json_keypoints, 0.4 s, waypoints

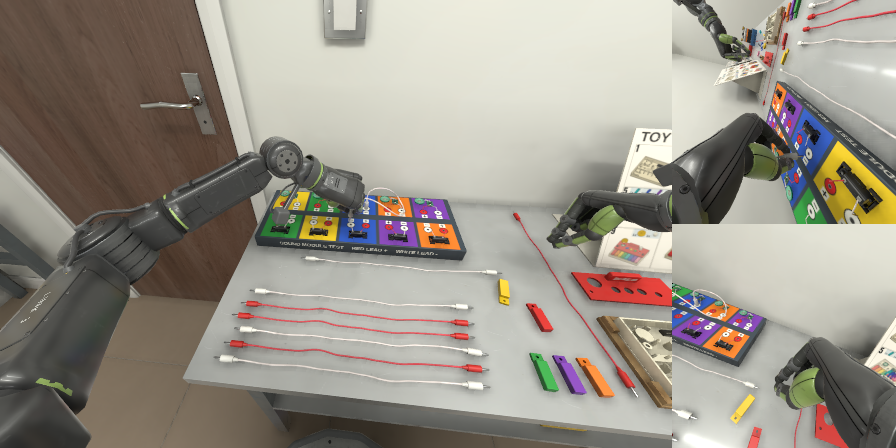R 470 -363 136, 1 36 -93, 100 -3 0, 0, tips 14 37 123, 18 49 125, 6 44 68, -10 41 61, -22 40 55. L 580 20 84, 53 -13 -84, 20 98 -3, 0, tips 14 -38 125, 16 -59 126, 7 -44 64, -10 -42 57, -22 -41 52. Base. Head 6 42. Camera 105 7 467, 74 8 -67, 10 -100 0
{"right": {"points": [468.6, -406.7, 247.4, 460.1, -363.0, 135.5, 480.1, -363.6, 135.5], "thumb": [14.2, 37.5, 123.3], "index": [18.5, 48.6, 124.8], "middle": [6.5, 43.6, 68.4], "ring": [-10.4, 40.8, 60.6], "little": [-21.8, 40.0, 55.0]}, "left": {"points": [516.5, 36.6, 184.0, 582.2, 30.2, 83.3, 578.2, 10.6, 83.9], "thumb": [14.1, -37.9, 125.1], "index": [15.9, -58.5, 125.9], "middle": [6.7, -44.3, 64.3], "ring": [-10.3, -42.3, 56.7], "little": [-21.6, -41.3, 51.5]}, "base": [0.0, 0.0, 0.000], "head": [0.100, 0.733]}

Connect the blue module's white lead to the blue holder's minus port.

{"right": {"points": [468.8, -406.6, 247.7, 460.3, -362.8, 135.9, 480.3, -363.4, 135.9], "thumb": [14.7, 40.0, 122.2], "index": [18.3, 51.2, 124.6], "middle": [6.5, 43.7, 68.8], "ring": [-10.5, 41.0, 60.5], "little": [-20.5, 40.1, 55.6]}, "left": {"points": [506.4, 45.9, 162.7, 582.3, 30.2, 70.5, 578.1, 10.7, 72.6], "thumb": [16.0, -48.7, 122.0], "index": [17.8, -49.4, 123.0], "middle": [6.6, -44.3, 64.5], "ring": [-10.5, -42.6, 56.6], "little": [-21.3, -40.8, 52.1]}, "base": [0.3, 0.6, 0.000]}
